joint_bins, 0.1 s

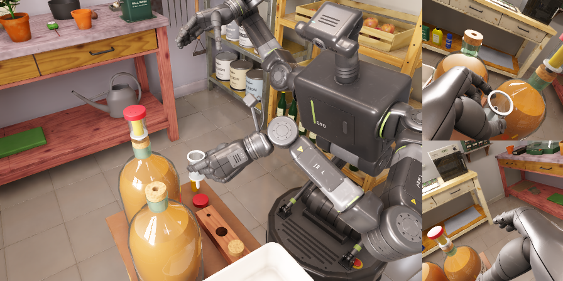R joints 43 120 36 128 96 -77 123, 439 -285 481, 68 41 -60, 56 -83 7, 96, tips 15 -12 123, 21 106 124, 4 106 125, -13 107 122, -28 104 102. L joints 99 23 -62 110 39 -72 117, 614 -74 279, 23 -81 -54, -96 -27 0, 23, tips 15 -20 124, 16 -72 125, 6 -45 63, -10 -42 56, -22 -42 51. Torso joints 71. Camera 957 443 800, -48 -64 -59, -78 62 -4

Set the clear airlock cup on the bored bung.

128 128 128 128 128 128 128 255 128 128 128 128 128 128 128 128 128 128 128 128 128 128 128 136 126 132 118 135 125 123 21 128 128 128 128 128 128 128 128 128 128 128 128 128 128 128 128
